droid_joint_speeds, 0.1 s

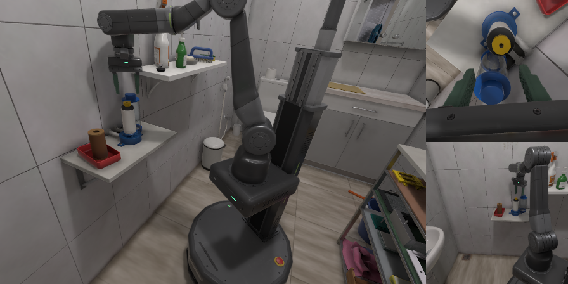R joints 39 29 68 0 82 57, 422 -377 202, 0 0 -100, 99 -11 0, 60. Torso joints 305. Base. Camera 593 442 443, -52 -70 -49, -83 55 11

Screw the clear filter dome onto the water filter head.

[0.19, 0.14, -0.19, 0.01, 0.09, -1.76, 0.46, 0.000, 0.000, 0.000, 0.00]
